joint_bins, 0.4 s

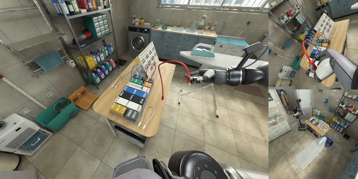R joints 97 122 116 119 -40 -71 69, 315 -306 1231, 22 94 -25, 81 -32 -49, 2, tips 15 28 91, 15 49 92, 5 38 52, -9 36 47. Torso joints 793. Base. Head -18 48. Camera 124 -27 1464, 64 -21 -74, -31 -95 0

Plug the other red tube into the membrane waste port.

121 116 127 122 119 142 135 0 128 128 128 128 128 128 128 128 128 128 128 128 128 128 128 128 128 128
